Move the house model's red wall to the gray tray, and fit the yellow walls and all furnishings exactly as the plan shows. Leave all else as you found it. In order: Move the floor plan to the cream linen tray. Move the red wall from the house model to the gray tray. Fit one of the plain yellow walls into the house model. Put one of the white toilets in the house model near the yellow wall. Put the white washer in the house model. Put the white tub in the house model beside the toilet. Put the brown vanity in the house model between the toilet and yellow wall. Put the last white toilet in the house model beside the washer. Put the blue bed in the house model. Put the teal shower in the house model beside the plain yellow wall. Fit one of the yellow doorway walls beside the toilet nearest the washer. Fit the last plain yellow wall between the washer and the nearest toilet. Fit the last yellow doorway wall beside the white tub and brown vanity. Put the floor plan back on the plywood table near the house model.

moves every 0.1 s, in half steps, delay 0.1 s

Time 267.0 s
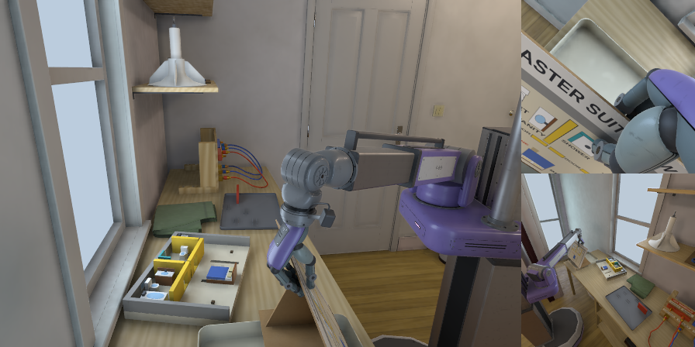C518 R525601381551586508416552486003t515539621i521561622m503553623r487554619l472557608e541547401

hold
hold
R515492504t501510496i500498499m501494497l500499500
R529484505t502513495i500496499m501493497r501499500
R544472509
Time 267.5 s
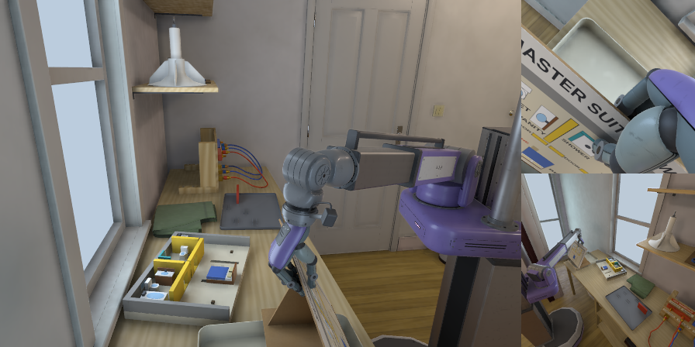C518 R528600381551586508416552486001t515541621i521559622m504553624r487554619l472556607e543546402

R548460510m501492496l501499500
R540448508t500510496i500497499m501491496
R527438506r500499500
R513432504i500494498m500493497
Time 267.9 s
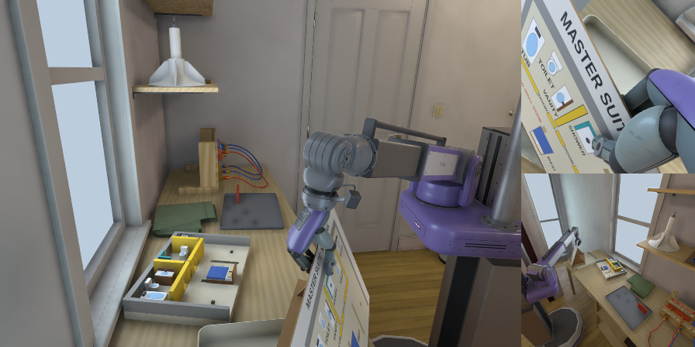C518 R536589383551586508415551487000t517542621i521559622m504552623r488553619l473555607e551538404

R507434503i500495499
R502440502
R500448502
R500470502
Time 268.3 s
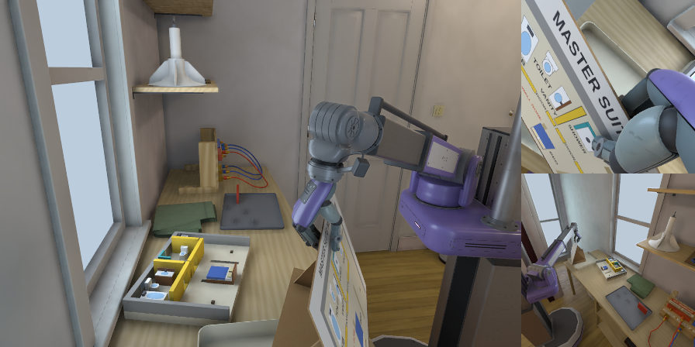C518 R536578382551586508415551487000t516542621i521559622m504552623r488553619l473555607e551528403

hold
hold
hold
R500492524500498500500t498511496m501493497r500499500
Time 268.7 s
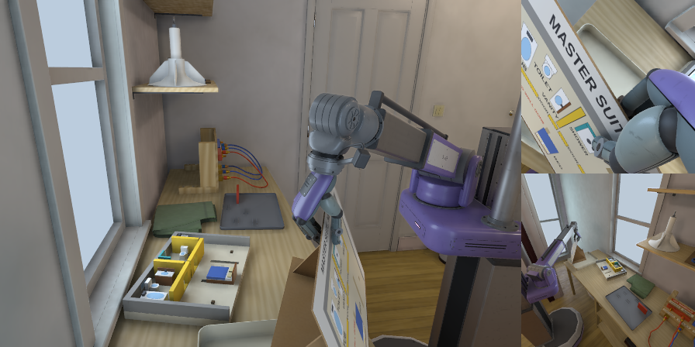C518 R536577383551586508415552487000t516542621i521559622m504552623r488553619l473555607e551527403

R498490549
R496486576498496500500
R496486588498494500500m501491496
R495488596498492500500
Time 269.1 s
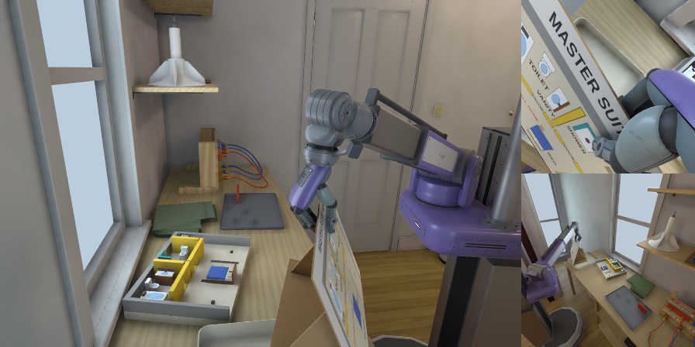C518 R535575396551586509416551484000t516542622i521559622m504552624r488552619l473555607e551526416

R495492596498492500500
R495494596498492500500
R495496596498492500500
R495496596498492500500
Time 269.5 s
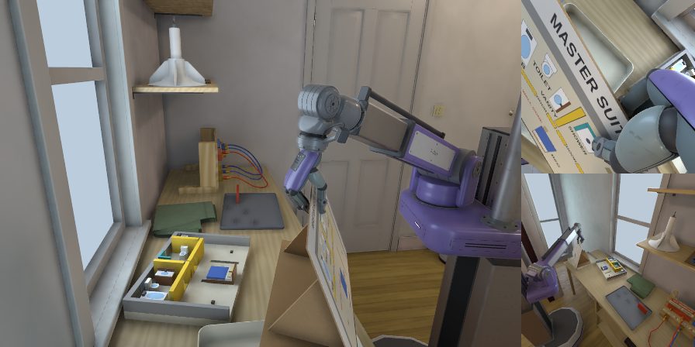C518 R534574415550586510417551478000t516542622i521559622m504552624r488552619l473555607e551526434

R495498596498492500500
R495498596498490500500t497511496i499495499r500499500
R497500596498490500500
R497500596498492500500
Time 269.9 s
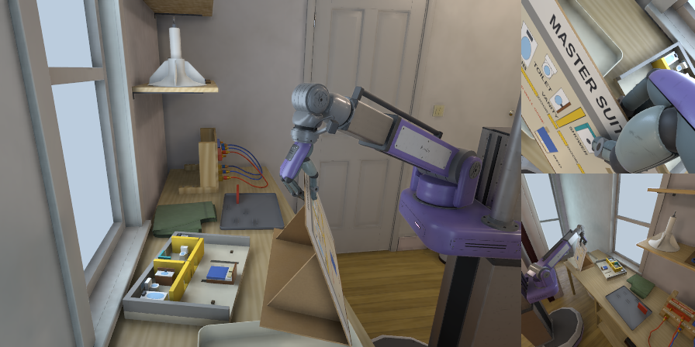C518 R533575437549587511418550471000t516542622i520559622m504551624r488551619l473555607e551526452

R495502596498492500500
R495502596498490500500
R495502594498490500500
R495502594498490500500
